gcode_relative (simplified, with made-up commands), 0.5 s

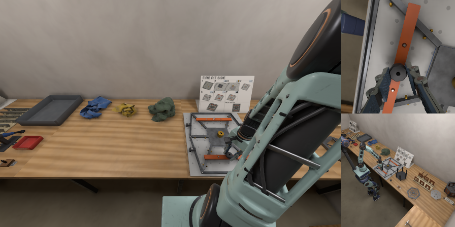R 306 -193 914, 0 0 -100, 88 48 0, 34. Base. Camera 2 135 1512, 73 0 -69, 0 -100 0

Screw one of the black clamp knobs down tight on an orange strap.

G91 G1 X0.4 Y1.0 Z-0.3 A0.0 B0.0 C-64.6 S0.0
